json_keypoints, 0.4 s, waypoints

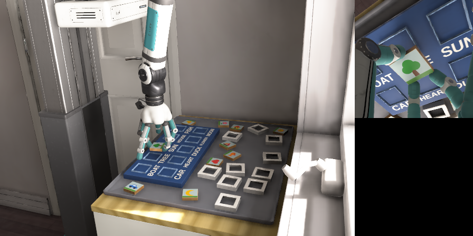R 302 -114 70, 0 0 -100, 99 10 0, 46, tips 0 -31 146, 98 -32 140, 18 25 146, -18 25 146, -98 -32 141. Camera 790 -1118 612, -35 86 -37, 93 36 -6
{"arm": {"points": [302.2, -114.1, 190.1, 269.5, -117.0, 70.0, 335.3, -110.1, 70.2], "thumb": [0.0, -31.2, 146.5], "index": [98.3, -32.1, 140.1], "middle": [17.6, 25.4, 146.0], "ring": [-18.1, 25.3, 146.3], "little": [-98.1, -31.9, 140.6]}}

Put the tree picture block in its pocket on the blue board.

{"arm": {"points": [283.0, -124.5, 181.8, 257.0, -124.5, 61.9, 308.2, -125.2, 61.7], "thumb": [0.0, -26.8, 145.1], "index": [97.9, -32.1, 140.3], "middle": [17.6, 22.4, 146.0], "ring": [-17.5, 21.8, 145.2], "little": [-97.9, -31.9, 140.7]}}
